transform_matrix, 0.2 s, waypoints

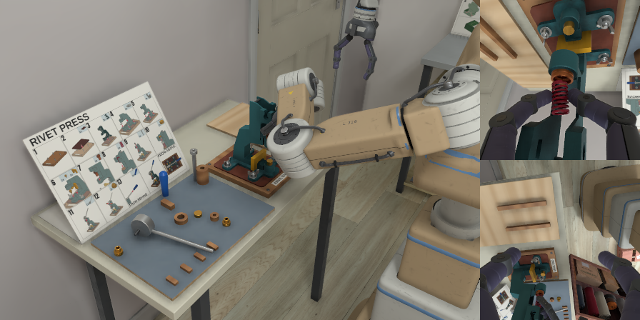R 421 -204 286, 3 17 -98, -99 17 0, 89, tips 0 -53 146, 0 53 146. L 521 61 176, 62 -30 -73, 28 95 -15, 14, tips 0 16 146, 0 -15 146. Base. Camera -95 1049 853, 49 -67 -56, -81 -59 0
right matrix: -0.165 -0.986 0.030 0.421 -0.970 0.167 0.174 -0.204 -0.177 0.000 -0.984 0.286; gripper: 0.089; thumb: 0.000 -0.053 0.146; index: 0.000 0.053 0.146
left matrix: -0.734 0.278 0.620 0.521 0.109 0.949 -0.296 0.061 -0.671 -0.149 -0.727 0.176; gripper: 0.014; thumb: 0.000 0.016 0.146; index: 0.000 -0.015 0.146
base: 0.000 0.000 0.000

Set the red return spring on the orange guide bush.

right matrix: -0.165 -0.986 0.030 0.421 -0.971 0.167 0.173 -0.204 -0.176 0.000 -0.984 0.286; gripper: 0.091; thumb: 0.000 -0.054 0.145
left matrix: -0.734 0.278 0.620 0.521 0.109 0.949 -0.296 0.061 -0.671 -0.150 -0.727 0.176; gripper: 0.000; thumb: 0.000 0.004 0.141; index: 0.000 0.000 0.140
base: -0.001 0.000 -0.001
